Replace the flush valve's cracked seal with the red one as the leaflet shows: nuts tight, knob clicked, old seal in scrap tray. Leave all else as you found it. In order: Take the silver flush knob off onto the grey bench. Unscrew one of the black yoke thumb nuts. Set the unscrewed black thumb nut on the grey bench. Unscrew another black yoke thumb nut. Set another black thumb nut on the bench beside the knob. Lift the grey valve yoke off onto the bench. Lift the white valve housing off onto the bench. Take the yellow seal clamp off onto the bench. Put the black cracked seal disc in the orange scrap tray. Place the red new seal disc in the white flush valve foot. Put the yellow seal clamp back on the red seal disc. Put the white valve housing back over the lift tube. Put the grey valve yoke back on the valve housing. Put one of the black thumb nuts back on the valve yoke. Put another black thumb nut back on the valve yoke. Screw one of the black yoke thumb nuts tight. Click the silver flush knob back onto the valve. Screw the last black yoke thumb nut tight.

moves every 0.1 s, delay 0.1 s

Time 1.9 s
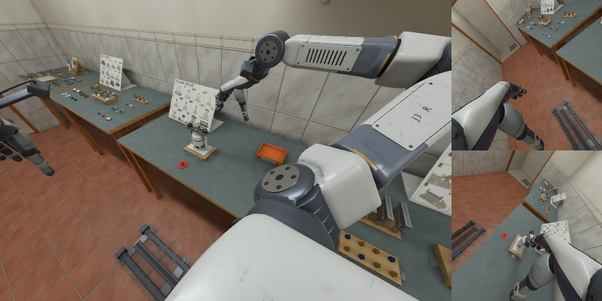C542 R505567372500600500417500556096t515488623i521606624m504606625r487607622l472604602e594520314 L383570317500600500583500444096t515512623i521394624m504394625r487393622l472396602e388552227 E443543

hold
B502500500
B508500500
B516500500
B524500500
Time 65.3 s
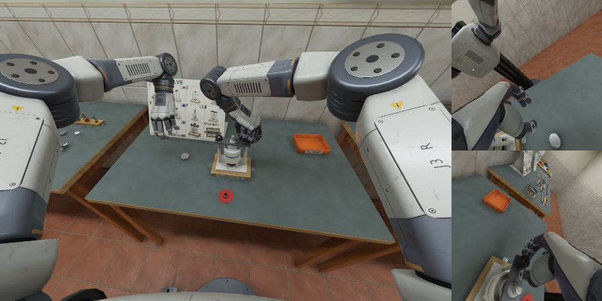C544 R519592358500600501595500468026t515527624i524568625m506567626r490540566l479539560e554524312 L443589365500600500501500600036t515479624i523428625m506428625r490460566l479461560e417531318 E503545

Rt500504500
Rt501504499i500499500m500497499
R500500500500500500500t501509497i500495499m500494498r500500497l500500498
R500500500500494500500t501514496i499492499m500492497l501500497
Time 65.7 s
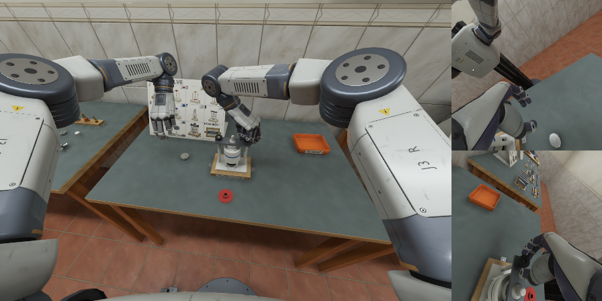C544 R519592358500600500592500460023t515529625i524568625m506566626r490540566l479539560e553529313 L443589365500600500501500600036t515479624i523428625m506428625r490460566l479461560e417531318 E503545

R501500500500474500500t501513496r500500497e506482494
R501500500500454500500m500493497r500500497l501501497
R501500500500445500500
R500500501500443500500m500493498r500500497l500500498
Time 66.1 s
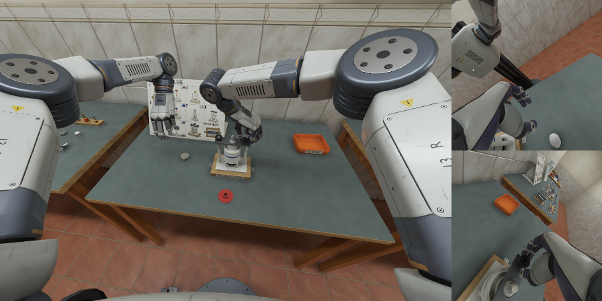C544 R519592358501600500600499502020t515530624i523567626m506564625r490540562l479540556e556523311 L443589365500600500501500600036t515479624i523428625m506428625r490460566l479461560e417531318 E503545

R500500502500444500500r500500497l500500498
R499500501500444500500e543490488
R499500501499445501500r500501497l500501498
R499500501499444501500e549500485
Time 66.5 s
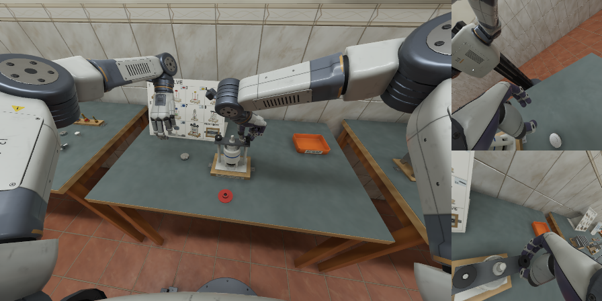C544 R519592358501600500567499574020t514530624i523566625m506564625r490540559l479540553e571518307 L443589365500600500501500600036t515479624i523428625m506428625r490460566l479461560e416531318 E503545

R499500501500444501500
R498500500500445501500i500494498r500501499l500501499e547511484
R498501500500447501500
R498501500500451501500
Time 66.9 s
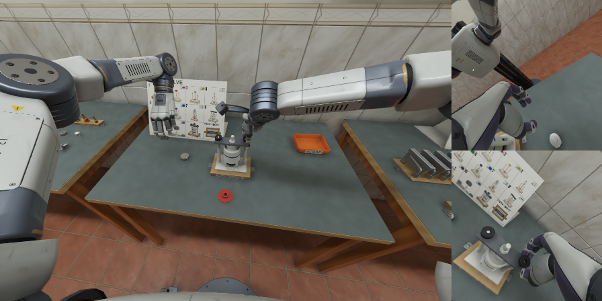C544 R519592358501600499494501600020t513530624i524566625m506564626r490542557l478541552e591520300 L443589365500600499501501600036t515479624i523428625m506428625r490460566l479461560e416531318 E503545

R498500500500455501500t505513496r499501499l500500499
R497500500500458501500e518518495
R497499500500463501500
R497491499500477500500
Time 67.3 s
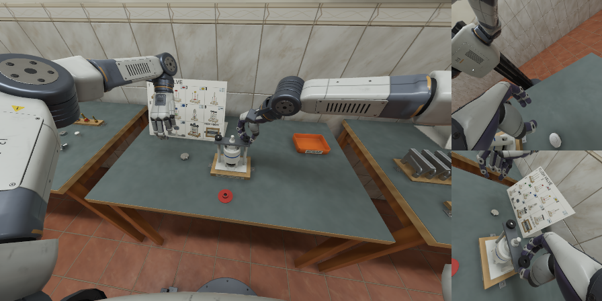C544 R519592358501600500437500577021t514529624i524565625m506564625r490542556l478542551e603527296 L443589365500600499501501600036t515479624i523428625m506428625r490460566l479461560e416531317 E503545

R497484499
R497487498499498500500
R499495499
hold
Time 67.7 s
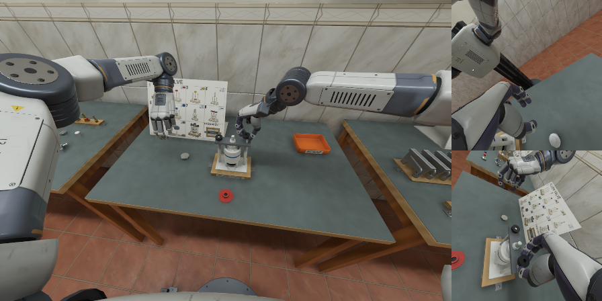C544 R519587358500600500426500567020t517530624i524566625m506563625r489542556l478542551e605529296 L443588365500600500501500600036t515479624i523428625m506428625r490460566l479461560e417531318 E503545

hold
hold
Rt500513497m500495498r500501500
R501500500 L502500500
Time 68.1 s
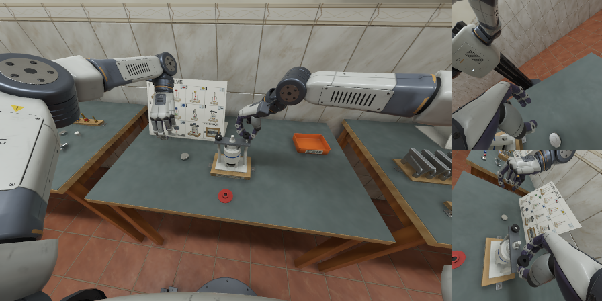C544 R519587358500600500426500568020t517530624i524566625m506563625r489542556l478542551e604529296 L443588365500600499501501600036t515479624i523428625m506428625r490460566l479461560e417531317 E503545

R509499505 L513498500
R519500511500498500500 L527495499
R532507517500495500500 L542492498
R542518522500493500500e516522495 L551491498e530497506
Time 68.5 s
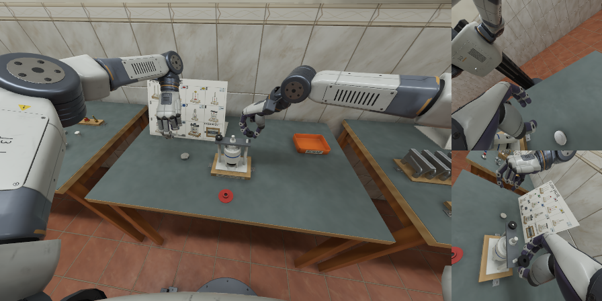C544 R524587361501600500425501566020t516530624i524566625m506563625r490543556l478542551e606531295 L451587364500600499501501600036t515479624i523428625m506428625r490460566l479461560e420531318 E503545

R543529523500492501500e513526496 L555491498e535496506
R539538521500492501500 L556491498501500500500e539498507
R529546516500492500500 L554492498e541499505
R521552511500493499500 L553494498e546499503
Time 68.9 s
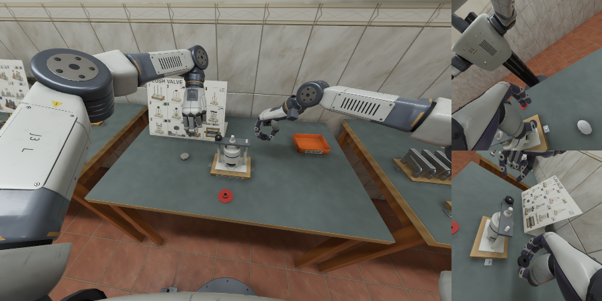C544 R541600369500600499418500557020t516530624i524566625m506563625r490543556l478542551e611541293 L473584363500600500502500600036t515479624i523428625m506428625r490460566l479461560e433530321 E503545

R512556507501493500500 L548500498e544502502
R507556503501494500500 L540507499e535509501
R502550501500495500500 L524516499e518514504
R499541500 L509524500t500495500i500505500m500505500e504517505
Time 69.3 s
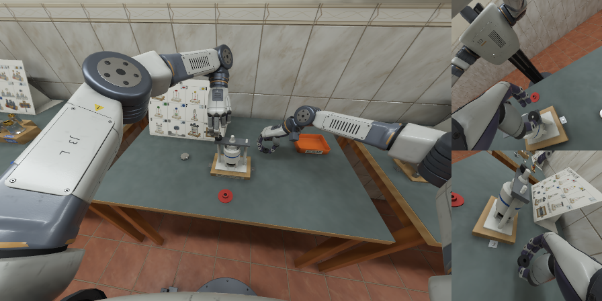C544 R545623372500600500413500549020t516530624i524566625m506563625r490543556l478542551e611555295 L491584362500600500502500600036t515479624i523428625m506428625r490460566l479461560e450531321 E503545

R499528500 L500522500e496513504
R500516500501499500500 L499515500i500505500m500505500e496510503
Lt500496500i500505500m500505500e497506502
Lt500496500i500505500m500505500
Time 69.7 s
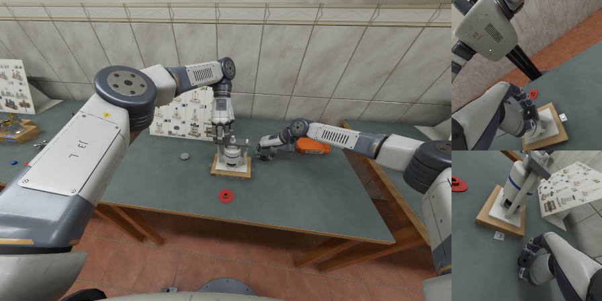C544 R546633372500600500412500547020t516530624i524566625m506563625r490543556l478542551e609561296 L493592362500600500501500600026t515474624i523433626m506433625r490460566l479461560e451537322 E503545

R500501500 L499500500t500501500i500505500m500505500
Li500506500m500499500
Lt501486497i499506498m500506498r500500499l500500499
L500501501t502472491i499510496m499511495r500500497l500500497
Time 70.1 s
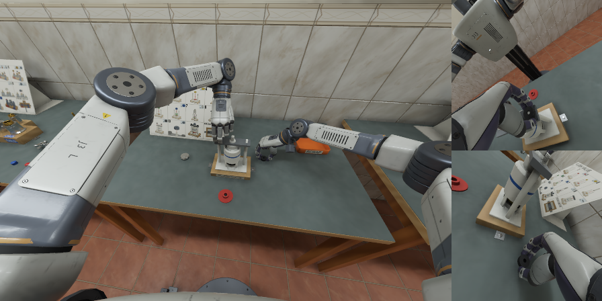C544 R546633372500600500412500547020t516530624i524566625m506564625r490543556l478542551e609562297 L492592362500600500502500600023t515475624i524438626m506436626r490460566l478461559e450538323 E503545

Lt503471490i498511495m499513494l501500497
Lt502475491m499512495r500500497
Lt502475491i498512496m500513495r500500497l501499498
Rt500506499i499497499m500497499 L500500500500488500500t502474491i498513496l500500498
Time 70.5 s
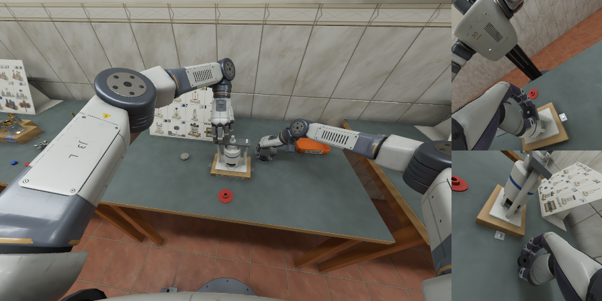C544 R545633372500600500412500547020t516530624i524566625m506563625r490543556l478542551e609562297 L492593362500600500501500600019t516472624i523438625m506437625r490460563l479461556e450538323 E503545

Rt501500500i500499500m500499500 L500500500500466500500r500500497l500500498e465505502
Rt500498500i500502500m500502500 L500501500500449500500t503472490m499514494r500500497l500500498e443508500
Rt500496500i500504500m500504500 L499501500500442499500i498513495l500499498e433508497
R500495500t500492500i500508500m500510500r500499502l500499501 L500500501500441499500t504469487i498515494m499516493r500499497l500499498
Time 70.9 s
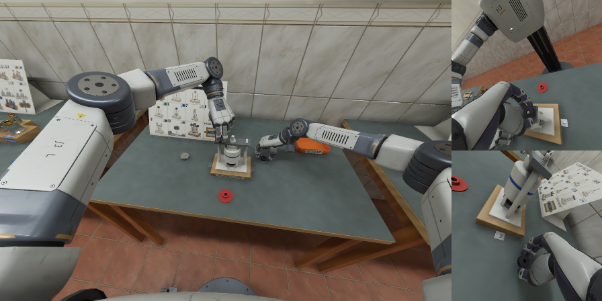C544 R545633372500600500412500547024t516528624i524568625m506565625r490543556l478542551e609562297 L493592362499600500452499588019t514471624i524438625m506437625r491460559l479460554e438539323 E503545

R501484500t499491500m500510500r500500504l501498505 L500500501500441499500t505466485i497517493m500517492l500499498
R502474499500503500500t499489500i500509500m500511500r500498506 L499500501500441500500
R504472496500507500500i500505500m500506500r500499503l501499503 L499500500501441500500t505467486r499499499l500499499e455474476
R507475492500509500500t500496500r500497504l500500502 L499500500501445499500m498518492
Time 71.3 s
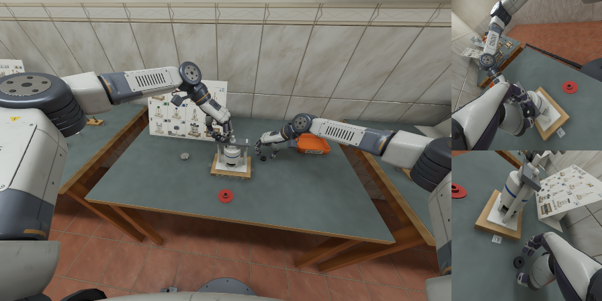C544 R546626371500600500413500550045t515517624i524578625m506577625r490542561l478539555e611559296 L493592362499600499403499523019t514470624i524438625m507436625r491459557l478459551e413537318 E503545

R509477490500509500500r500498504 L499500500501450499500e485457477
R509481490500509500500l500500502 L499501501501456499500t506467486r500498499
R507486492500508500500 L499501501501463500500e518447482
R505492495499508500500r500501501l501500502 L499500501500471500500
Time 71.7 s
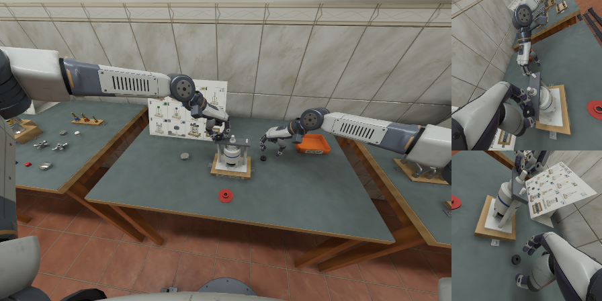C544 R549617367500600500420500561049t515515624i524579625m506579625r490539565l478539557e616552291 L493592362500600500410500456018t515471624i524438625m504437625r490457556l478458551e406521309 E503545

R503495497499507500500r500501501e502489497 L499501501500476501500
R502496498500507500500 L499501501500477501500
R502495497500507500500l500500501 L498500500500477501500e539465485
R503496497500508500500 L498501500500476501500e528478489
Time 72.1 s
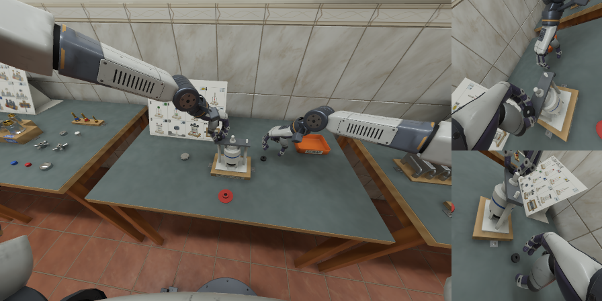C544 R550615366500600500427500569049t515515624i524579625m506579625r490540566l479539559e618548288 L493593362500600500431500428018t516470624i524438625m504437625r490457556l478458551e419503303 E503545

R503495497500509500500 L498501500500474500500e521487494
R502493496500509499500 L498501500500473500500e520490495
R503493495500509499500 L498500500500473500500e518494498
R505492494500510500500 L499501500500469501500t502468486i497520492e513501504
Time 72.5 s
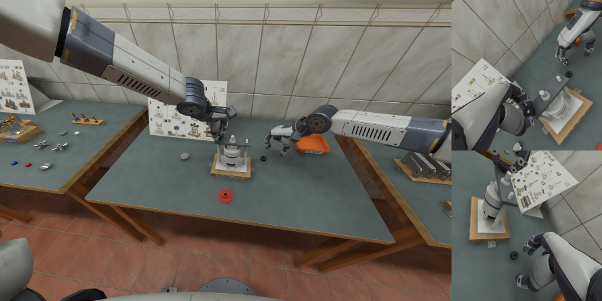C544 R552612364500600500436500577049t515515624i524579625m506579625r490540566l478539559e619544286 L493592362501600500461500408018t517470624i524437625m504437625r490457556l478458551e429495299 E503545

R507489491500514500500 L499501500500457501500e511512514
R509484488500518500500 L499501500500446501500e512523523
R512481486500519500500 L499501500500442500500e515533529
R513480486500519500500 L499501500500442500500e517541532
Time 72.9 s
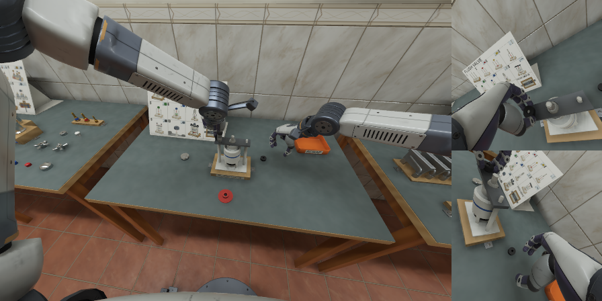C544 R555607360500600500454500589049t515515624i524579625m506579625r490540566l478539559e622540282 L493592362500600500523500403018t516470624i525437625m504438625r490457556l478458551e434499304 E503545

R513480485500520500500 L499500500500441501500e520546532
R513480484499520500500 L498501500499440501500
R514480484499519500500 L498501500499441500500
R514479484500519499500 L499501499499441500500t501479493i497511496m501509496
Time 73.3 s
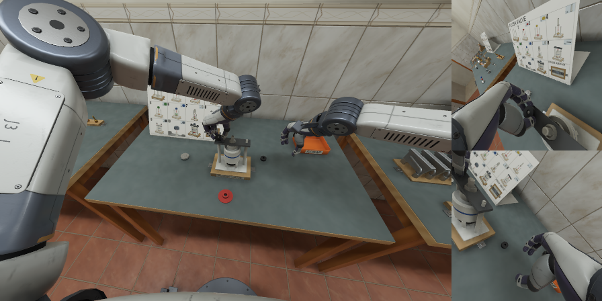C544 R561599354500600500481500598049t515515624i524579625m506579625r490540566l478539559e626537274 L493592362500600501588500452018t516471624i525439625m504439625r490457556l478458551e443515315 E503545

R513479484500520499500 L499500499499441500500t500496499i500501500m500501500
R511481486500518500500 L499501499499459500500t500501500i500498500m500498500e512534512
R510485488499515500500 L499501499499502500500t500503500i501496500m499496500
R507489491499511500500 L499501499500539500500t501506500i500492500m500492500r500501501l500501501
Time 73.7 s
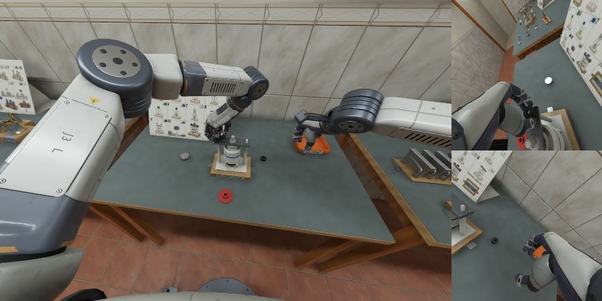C544 R566591347500600501507499600049t515515624i524579625m506579625r490540566l478539559e628534269 L492593362500600500599500516022t515474624i525437625m504436625r490457556l478458551e453527319 E503545

R503494495 L500499499500556500500t500505500i500492500m501493500r500501502l500500503
L500499499500559500500t499504500i499495500r500502506l500501504
L500500500500559500500t499501500m502498500r500501504l501503504e456486492
L500500500500559499500t499499500r500501507l501502505
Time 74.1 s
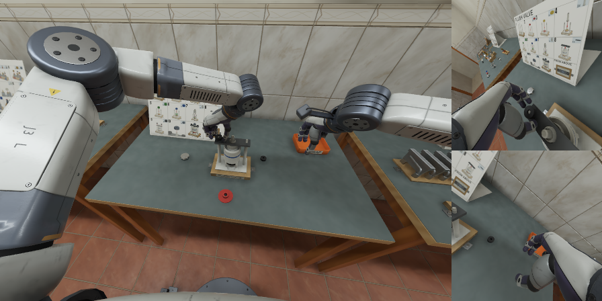C544 R568589346500600500515500599049t515515624i524579625m506579625r490540566l478539559e628534268 L492593362500600500582500442035t515479624i524429625m505429625r490459560l478459554e441523319 E503545

L500500500500558499500r500501505e450496490
L500499500500558499500t500499500r500501503
L500499500500558500500r500500502l500500502e448508488
R500500500 L500500500500556500500
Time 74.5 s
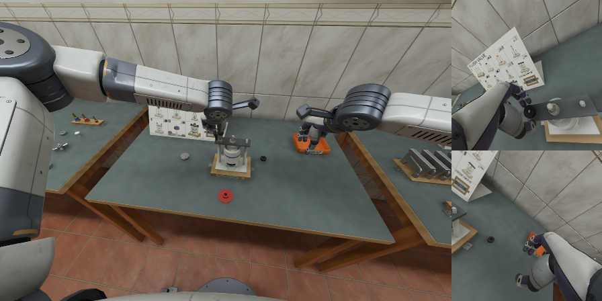C544 R568589346500600500514500599049t515515624i524579625m506579625r490540566l478539559e629534268 L492592362499600500512500401035t515478624i524429625m506428625r490460565l479461558e421521315 E503545

R500500500 L500500500500551499500
L499500500500546499500e469517491
L500500501500543499500
L500500501499541499500
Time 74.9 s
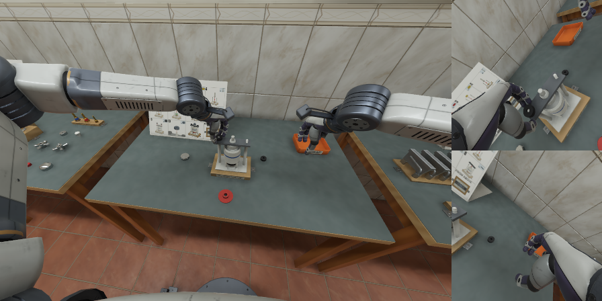C544 R568589346500600500514500599049t515515624i524579625m506579625r490540566l478539559e629533267 L492592362498600501443500418035t515478624i524429625m506428625r490460566l478461560e405527311 E503545

L500500502499539499500e491522502
L499500502499539499500
L500500501499540499500e502526508
L500501500500543499500
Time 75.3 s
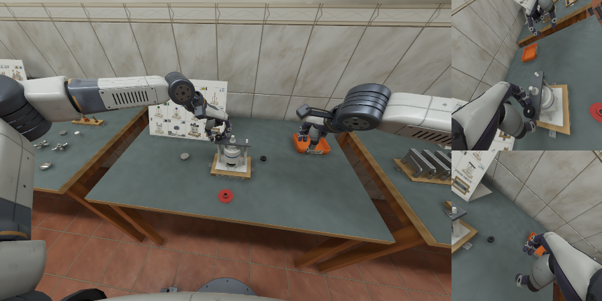C544 R568589346500600500514500599049t515515624i524579625m506579625r490540566l478539559e629533267 L492592362499600500408499461035t515478624i524429625m506428625r490460566l478461560e400536311 E503545

L500500500500548500500
L500501500500552500500e532522519
L501500501500556500500
L501500501500558500500e553508519
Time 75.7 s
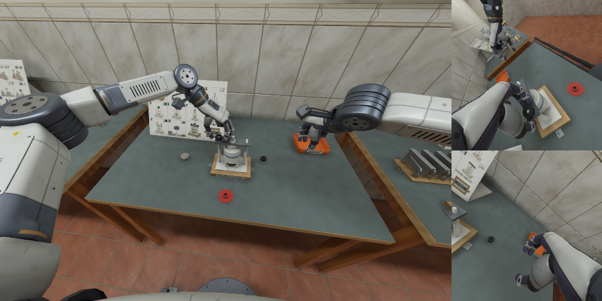C544 R568589346500600500514500599049t515515624i524579625m506579625r490540566l478539559e629533267 L492592362500600500404500529035t515478624i524429625m506428625r490460566l478461560e408546317 E503545

L501500500500559501500
L501500500500558501500t500497500i500503500m500503500
L500501500500549501500t500495500i500504500m500505500
L500500500500538501500i500504500m500505500e543495503
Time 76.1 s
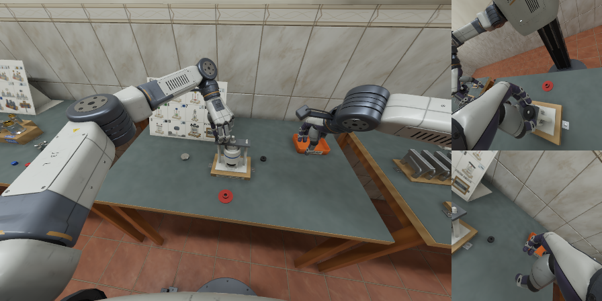C544 R568589346500600500514500599049t515515624i524579625m506579625r490540566l478539559e628534268 L493593362501600500455501589031t515477624i524430625m506430625r490460566l478461560e431550324 E503545

L499500500500532502500t500496500i500505500m500505500e537484499
L500500500501529502500t500501500i500504500m500505500e534472496
L500499500501520502500i500505500m500505500
Li500505500m500499500
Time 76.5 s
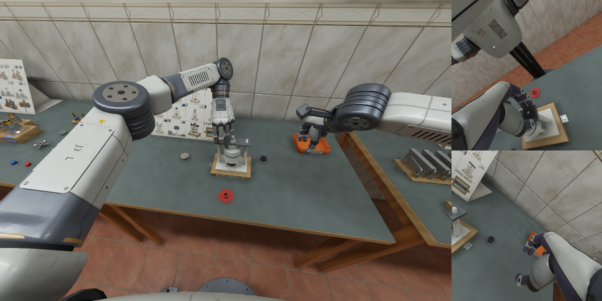C544 R568589346500600500514500599049t515515624i524579625m506579625r490540566l478539559e629533267 L493592362501600500498500600024t515475625i524436625m506436626r490460566l478461560e447544324 E503545

Li500505500
Lt500493498i499502499m500504498
Lt501482495i498507497m500510496r500500497l501500497
L500500501500489500500t501484496m500509497e492495499
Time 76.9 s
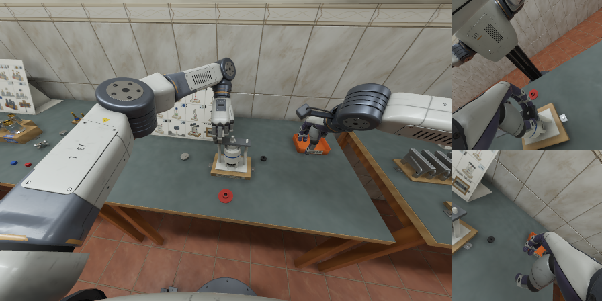C544 R568589346500600500514500599049t515515624i524579625m506579625r490540566l478539559e629533267 L493592362500600500502500600022t515474624i524438625m506436625r490460566l478461560e449542324 E503545

L500500501500468500500r500500497
L500499501501450500500i499507498m499509497r500500497l501500497
L500500500501442500500r500500497
L499500501500441499500i499508498r500500497l500500498
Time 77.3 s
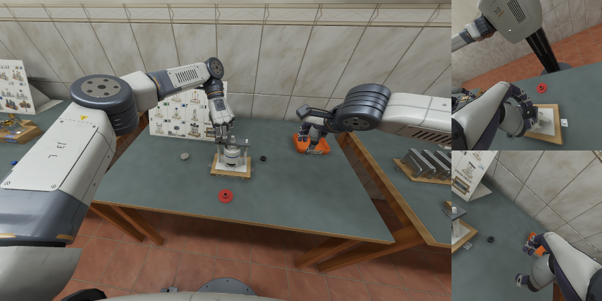C544 R568589346500600500514500599049t515515624i524579625m506579625r490540566l478539559e628533268 L492592362499600500454499589020t515472624i524438625m507436625r490460562l479461556e439540324 E503545

L499500501500441499500t501485496m499510496r500500497l500500498
L499499501501441499500t501486496l500500498e444485480
L499500501501440499500t501487497m500510497r500499497l500499498e453473475
L499500501501443499500
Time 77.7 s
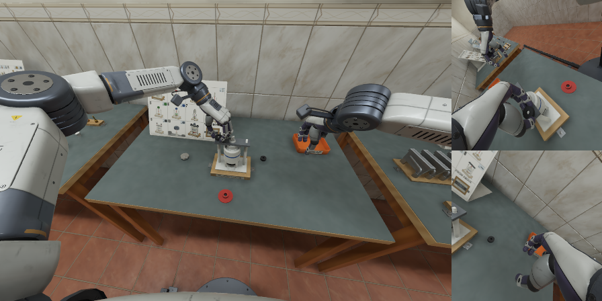C544 R568589346500600500514500599049t515515624i524579625m506579625r490540566l478539559e628534268 L493592362499600500403499526020t515472624i524438625m506436625r491460559l479461553e414537318 E503545

L498500501501448499500e484458477
L499500501501453499500t501488497i498507498r499499499l500499499
L498500501500462499500e517447481
L498500500500471500500
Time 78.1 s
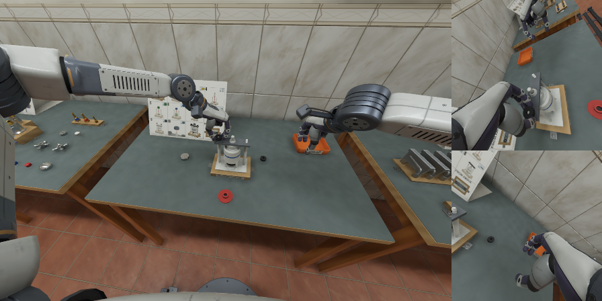C544 R568589346500600500514500599049t515515624i524579625m506579625r490540566l478539559e628534268 L493592362500600500410500456020t515472624i524438625m507436626r490459557l478459552e407520309 E503545

L498501500500476501500r500499499l500499499
L498500500501477500500m499510496e538460484
L497500500500477500500r500499499e533470486
L497501500500476501500e525481490
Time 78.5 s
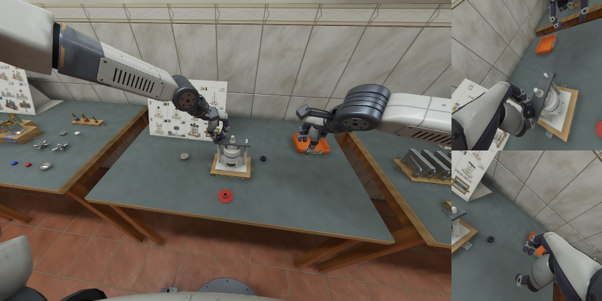C544 R568589346500600500514500599049t515515624i524579625m506579625r490540566l478539559e628534267 L493592362501600500430501428020t515472624i524437626m506436626r490458556l478458551e419502302 E503545

L497501500500475501500e520488494
L497501500500474501500e520489495
L497500499500473501500e519492497
L498501499500469501500e514499502
